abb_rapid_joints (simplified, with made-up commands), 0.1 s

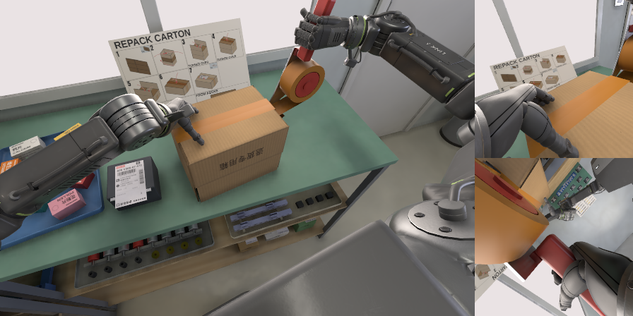R joints 45 77 -41 78 -10 62 6, 563 -396 1168, 93 38 -3, -37 93 6, 0, tips -21 13 96, 14 24 72, 4 24 68, -8 20 64, -15 22 67. L joints 68 19 -75 104 39 -62 83, 513 -118 1026, -2 -51 -86, -97 21 -9, 81, tips 15 12 103, 18 -85 105, 4 -89 105, -8 -91 102, -23 -88 86. Torso joints 758. Base. Head -26 53. Camera 117 -34 1419, 54 -26 -80, -44 -90 0
T_ROB_R: MoveAbsJ [45.2,77.0,-40.9,77.8,-10.5,62.5,6.5], v10, fine, tool0;
T_ROB_R: g_MoveTo 0.0;
T_ROB_R: Set_thumb [-21.4,13.4,96.4];
T_ROB_R: Set_index [13.9,24.0,72.5];
T_ROB_R: Set_middle [4.4,23.8,67.6];
T_ROB_R: Set_ring [-7.9,19.6,64.2];
T_ROB_R: Set_little [-14.9,22.2,66.8];
T_ROB_L: MoveAbsJ [68.1,18.5,-75.2,103.9,38.7,-61.9,82.9], v10, fine, tool0;
T_ROB_L: g_MoveTo 80.6;
T_ROB_L: Set_thumb [15.2,11.5,102.9];
T_ROB_L: Set_index [17.6,-85.5,105.4];
T_ROB_L: Set_middle [3.8,-89.3,104.9];
T_ROB_L: Set_ring [-7.7,-90.8,101.8];
T_ROB_L: Set_little [-23.4,-87.6,85.9];
Set_torso [757.8];
Set_base [0.0,0.0,0.0];
Set_head [-26.1,53.2];

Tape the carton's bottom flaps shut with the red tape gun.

T_ROB_R: MoveAbsJ [44.9,77.3,-40.9,81.9,-10.2,58.8,7.6], v200, fine, tool0;
T_ROB_R: Set_thumb [-24.5,26.2,93.5];
T_ROB_R: Set_index [13.2,23.1,71.5];
T_ROB_R: Set_middle [4.5,23.4,63.1];
T_ROB_R: Set_ring [-8.5,18.1,58.1];
T_ROB_R: Set_little [-7.5,21.1,59.1];
T_ROB_L: MoveAbsJ [67.3,18.1,-75.7,103.3,37.4,-61.6,83.5], v50, fine, tool0;
T_ROB_L: Set_thumb [11.2,10.3,103.0];
T_ROB_L: Set_index [17.7,-88.2,104.8];
T_ROB_L: Set_middle [3.7,-89.4,104.8];
T_ROB_L: Set_ring [-11.1,-89.4,102.7];
T_ROB_L: Set_little [-23.5,-87.8,86.0];
